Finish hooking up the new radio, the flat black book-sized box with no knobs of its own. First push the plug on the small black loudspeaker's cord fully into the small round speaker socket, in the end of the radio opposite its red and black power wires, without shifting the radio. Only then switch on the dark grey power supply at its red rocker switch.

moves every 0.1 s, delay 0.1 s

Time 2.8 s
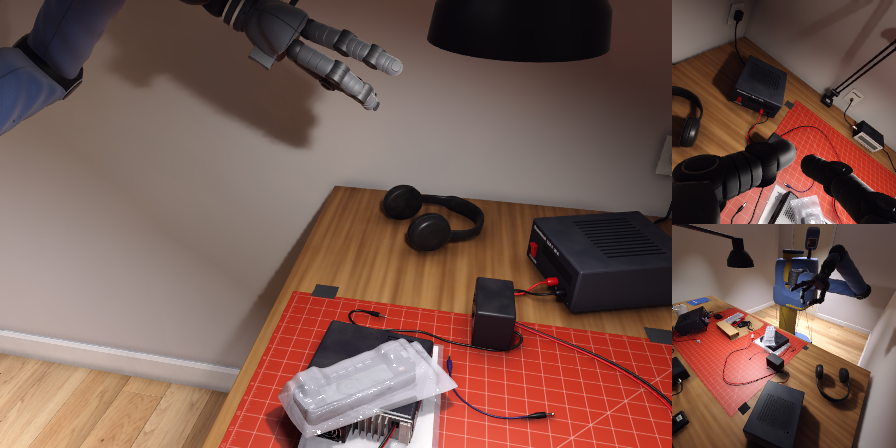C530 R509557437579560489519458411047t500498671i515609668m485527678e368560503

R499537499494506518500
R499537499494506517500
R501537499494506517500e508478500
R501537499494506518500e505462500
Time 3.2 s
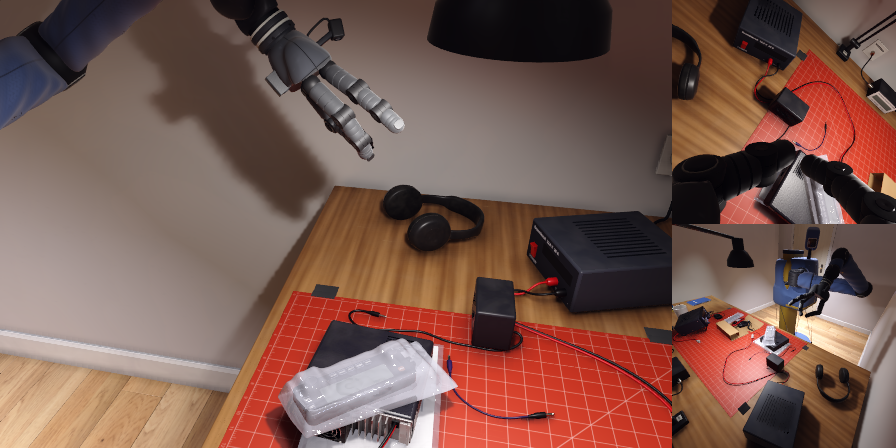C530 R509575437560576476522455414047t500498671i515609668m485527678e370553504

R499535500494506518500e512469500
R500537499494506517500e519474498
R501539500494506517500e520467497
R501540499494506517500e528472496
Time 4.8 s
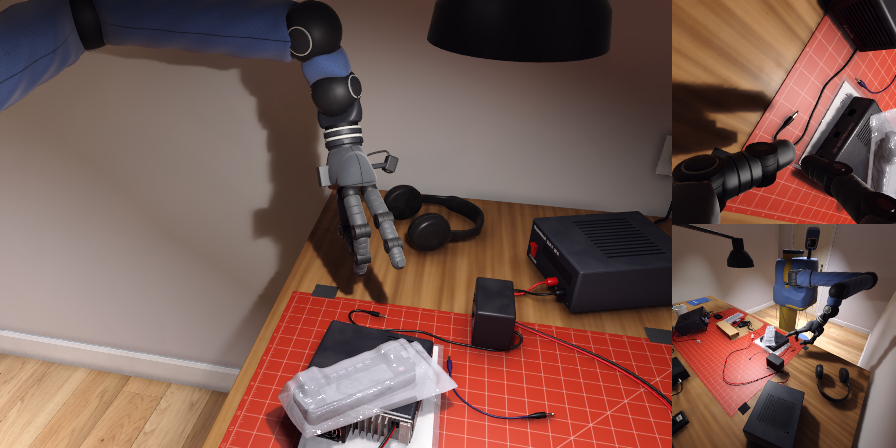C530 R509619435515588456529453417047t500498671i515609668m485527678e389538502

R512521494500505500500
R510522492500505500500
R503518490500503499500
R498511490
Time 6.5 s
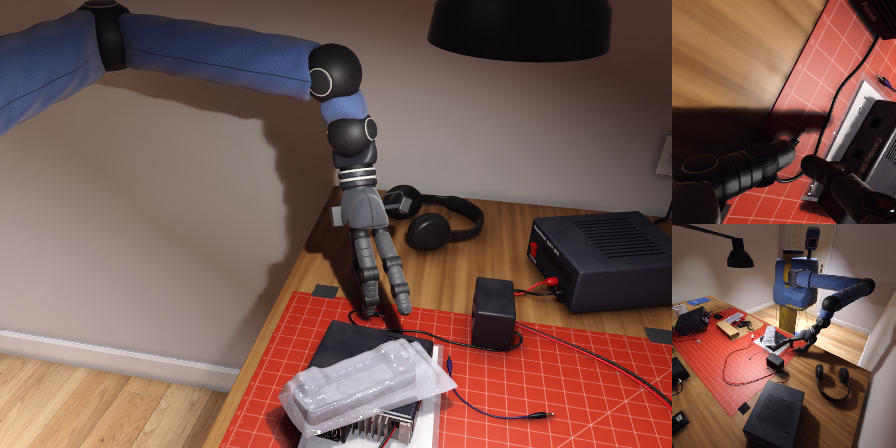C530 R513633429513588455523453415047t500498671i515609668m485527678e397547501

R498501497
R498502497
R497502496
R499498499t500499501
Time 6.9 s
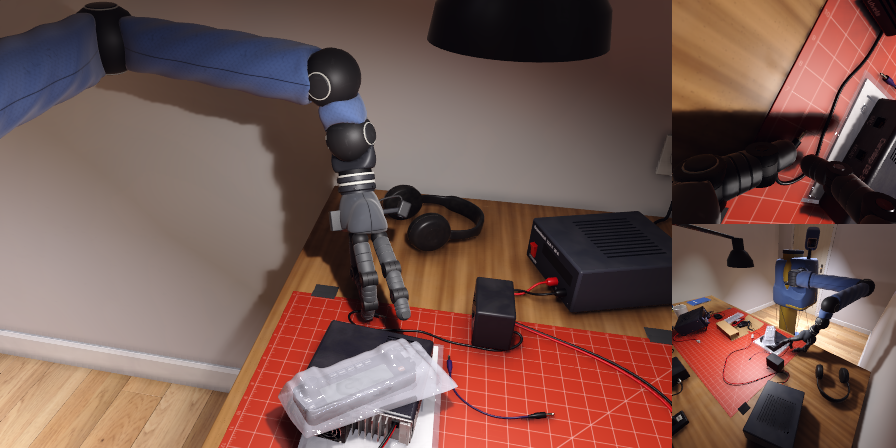C530 R512635428513588455523453415046t500500670i515609668m485527678e397548501

Rt500497502
Rt500496503
Rt500498502
Rt500496503
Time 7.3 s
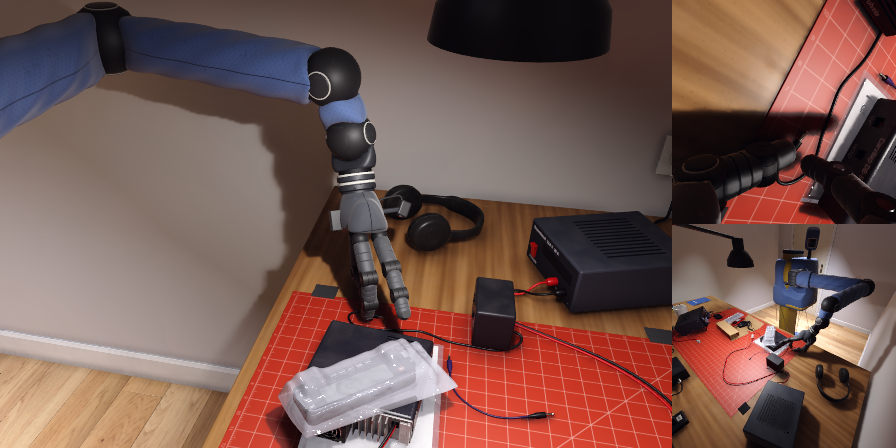C530 R513634428513588455523453415047t500499671i515609668m485527678e397548501

Rt500495503
Rt500494504i500504498m500496500
Rt500493504i500512491m500486498
Rt500492504i500512491
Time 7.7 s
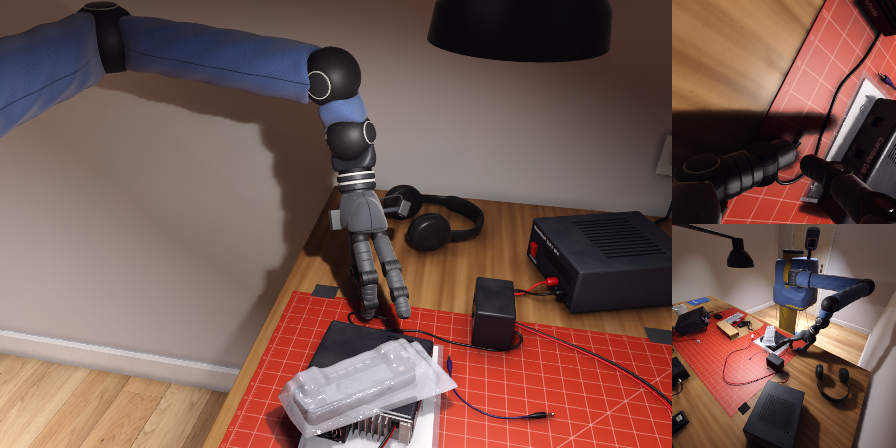C530 R513634428513588454523453415047t500498672i515614666m485522678e397548501

Rt500491504m500486498
Rt500490503m500489498
hold
hold
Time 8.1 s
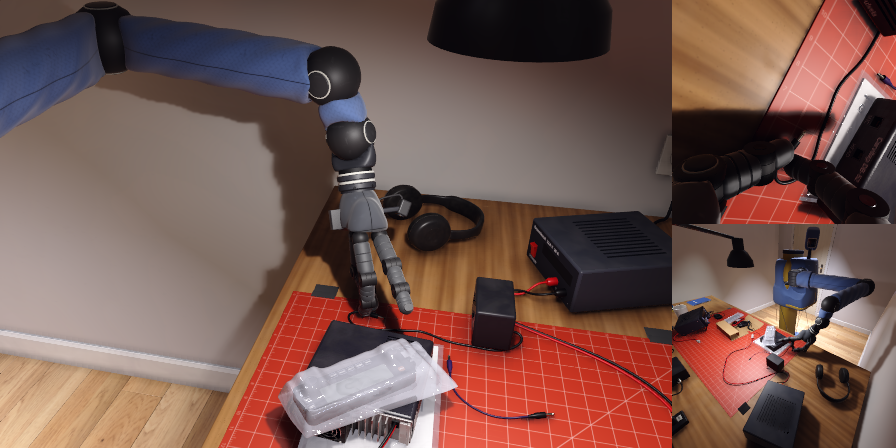C530 R513634428513588454523453415047t500496672i515622659m485509676e397548501

Rt500495502m500497499
Rt500498501
Rt500501501
Rt500503500m500496498
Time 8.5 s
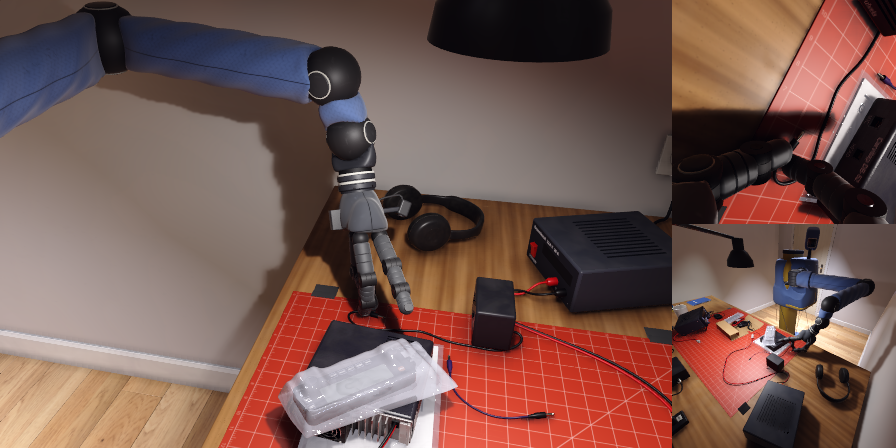C530 R513634428513588454523453415047t500496672i515622659m485509676e397548501

Rt500505500m500493497
Rt500506499m500490496
Rt500502499m500487495
Rt500500499m500494498
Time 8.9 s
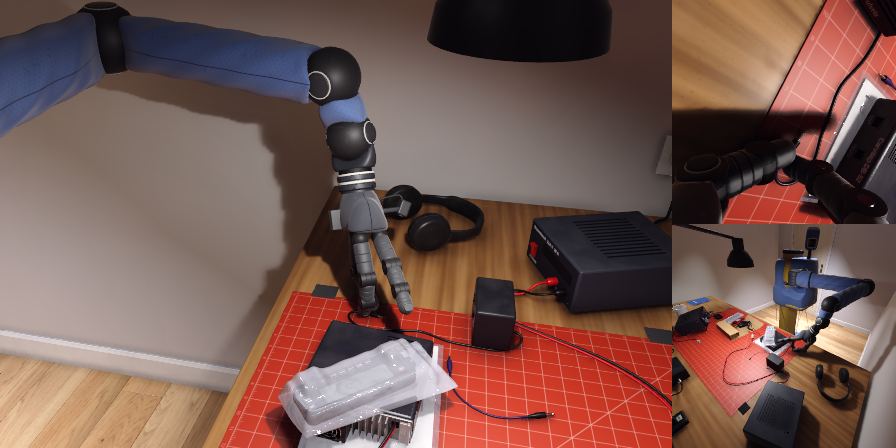C530 R513634428513588454523453415044t500499672i515622659m485508676e397548501

Rt500507493m500494497
Rm500485491
Rt500511492m500481490
Rt500516487
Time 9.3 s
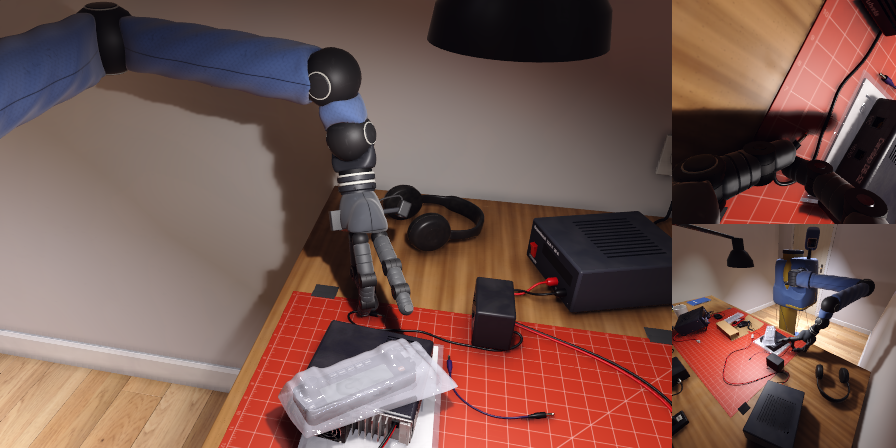C530 R513634428513588454523453415044t500498670i515622659m485507675e397548501

Rt500520484
Rt500520485
Rt500524480
hold
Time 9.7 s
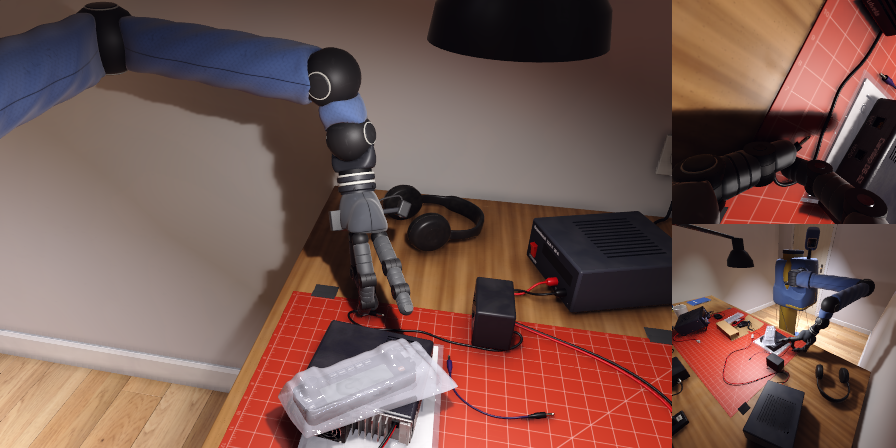C530 R513634428513588455523453415043t500499670i515622659m485507675e397548501

Rt500525479
hold
Rt500525478
hold
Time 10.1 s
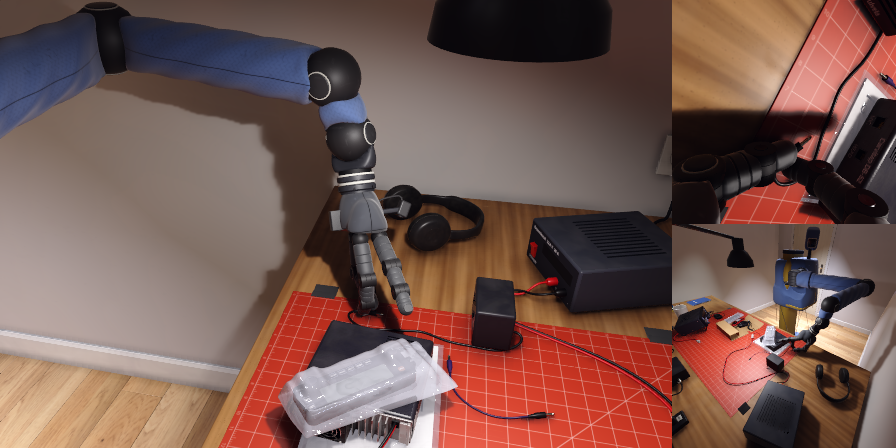C530 R513634428513588455523453415043t500500670i515622659m485508674e397548501

hold
R499488499501502500500
R499480499501505501500
R500482498501509501500
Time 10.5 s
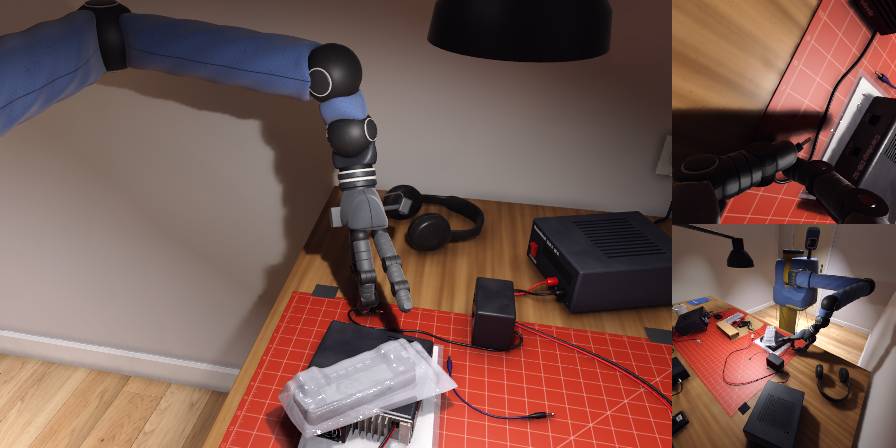C530 R513630428511589455520454414043t500500670i515622659m485508674e399544501

R502491496501514502500
R503495496502517502500
R502496496503518502500e535465486
R501495496503518502500e536454482
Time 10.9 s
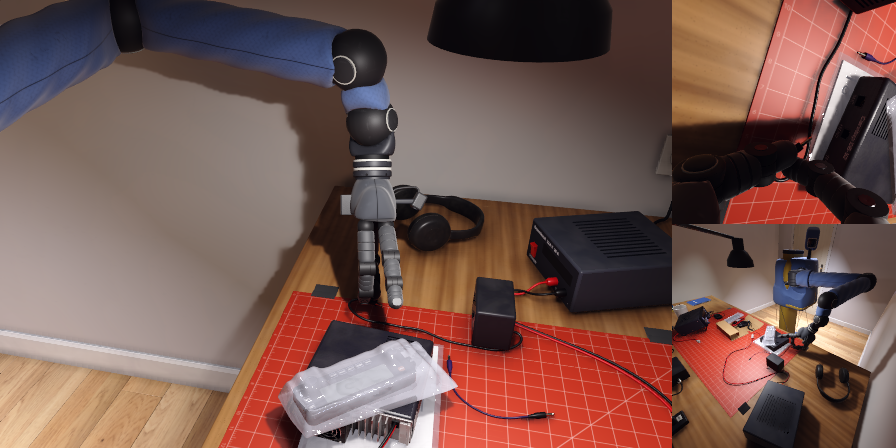C530 R513628427500590456504456410043t500500670i515622659m485508674e407538498

R501495496503517502500e537460480
R502496496502517502500e537472480
R502497496502518502500e537476479
R502496496503518502500e538467474
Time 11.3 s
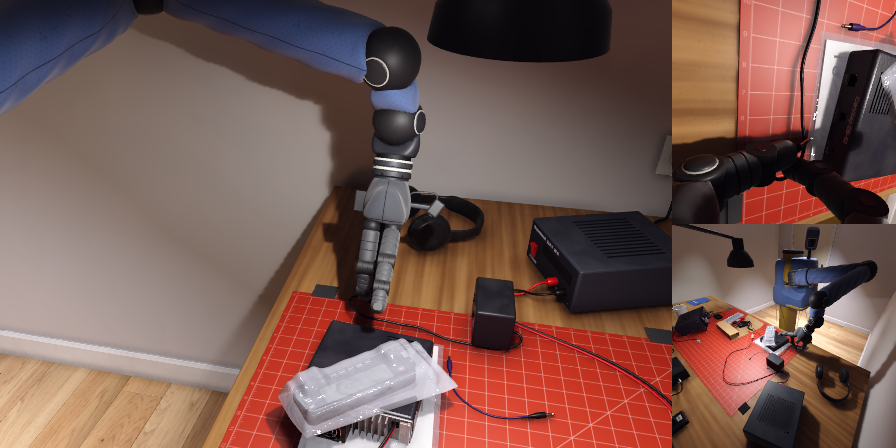C530 R514627425484591462478459412043t500500670i515622659m485508674e424518489

R501496496503517502500e538460469
R501496496503517502500e537465468
R501496496503518502500
R501496495502518502500
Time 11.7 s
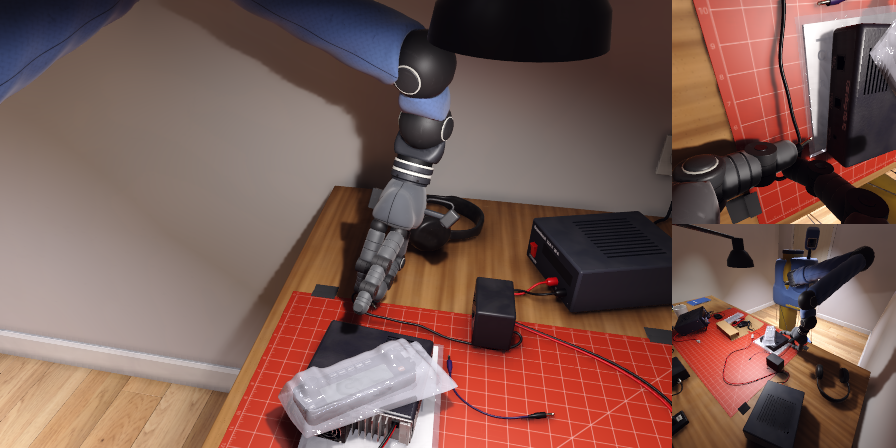C530 R515626424472592471456461419043t500500670i515622659m485508674e438503476

R501496495502517502500
R501496496503517502500
R501496495503517502500
R501497495502515502500
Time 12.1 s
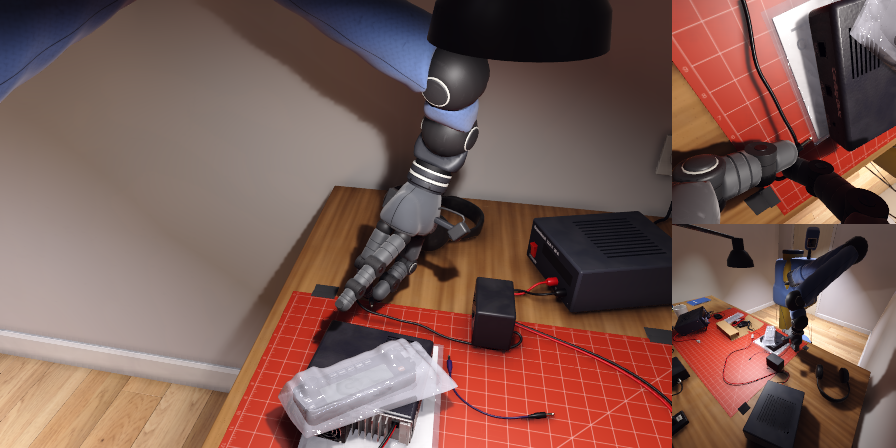C530 R515626423464591481440462429043t500500670i515622659m485508674e447497468

R500498495502512502500
R498500494502509501500
R497502492501506500500
hold
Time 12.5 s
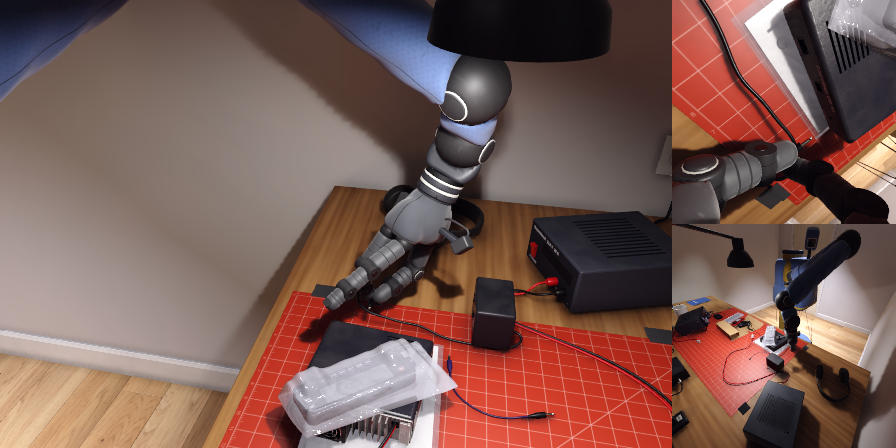C530 R515626420460591490429462440043t500500670i515622659m485508674e455491458

R498500498
R499499499
hold
hold
hold
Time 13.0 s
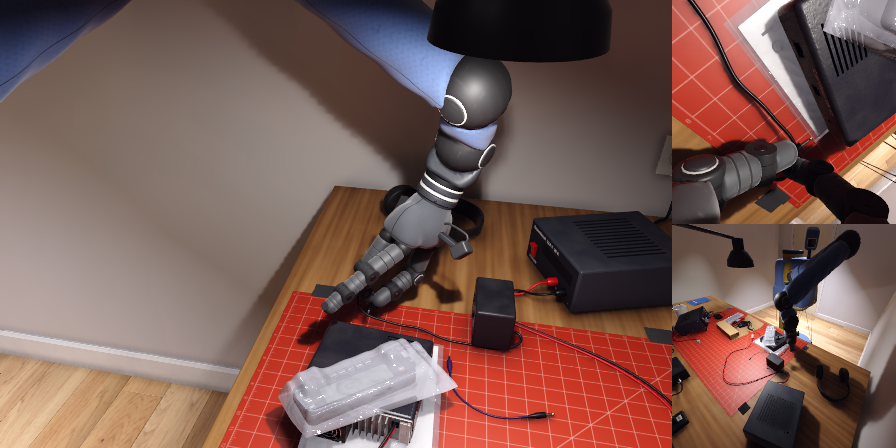C530 R515627420460591490429462440043t500500670i515622659m485508674e456492458

R493505495501500503500
R488511491501500505500e517502486
R489510488501500504500e516498484
R492503489e510496488
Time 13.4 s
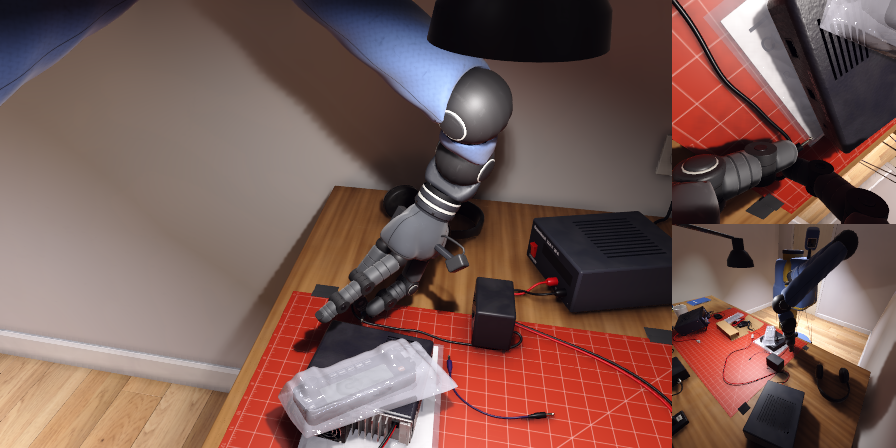C530 R512630417455589491431459440043t500500670i515622659m485508674e459492455

R494500492e507500493
R497499495e505502496
R498499496
R498498497
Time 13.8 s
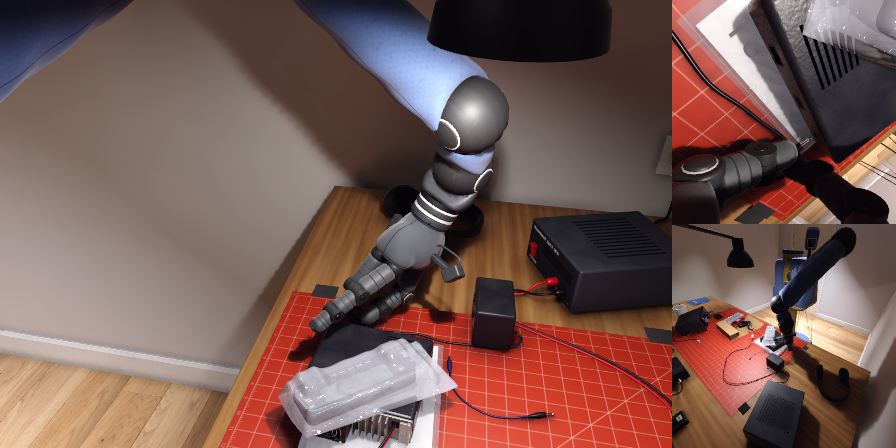C530 R511631414455589491431459440043t500500670i515622659m485508674e460490453

R498498497
R498498497
R498498497
R498498497499500500500
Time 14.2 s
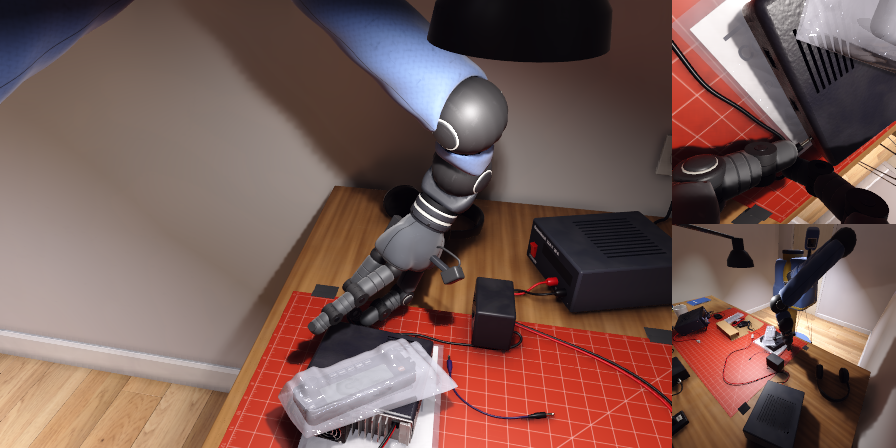C530 R510631413455589491431459440043t500500670i515622659m485508674e460490453

R498498498498499499500
R498498498497499498500
R499497499497500498500
hold
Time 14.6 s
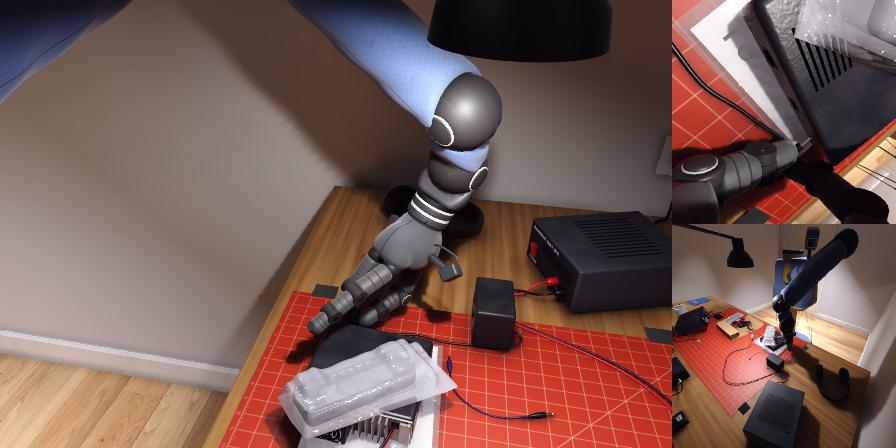C530 R510631413457589488431458441043t500500670i515622659m485508674e457491456

hold
R499499498
hold
R499499499
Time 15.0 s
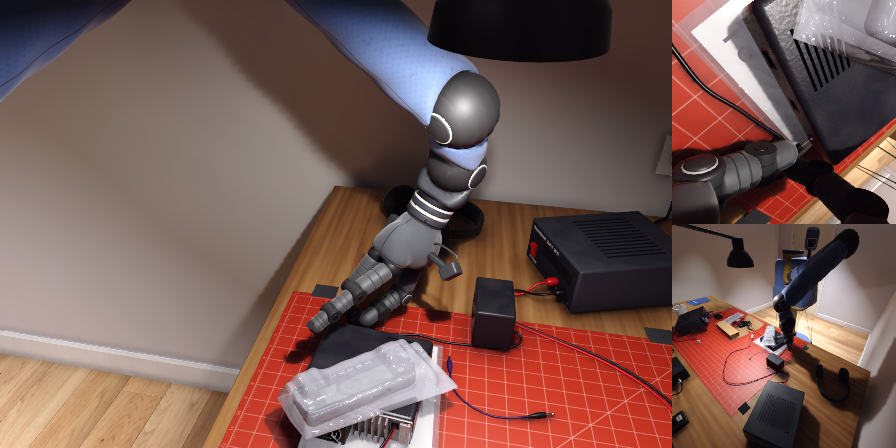C530 R510631413457589488431458441043t500500670i515622659m485508674e457491456

hold
R500499499
hold
R499499499
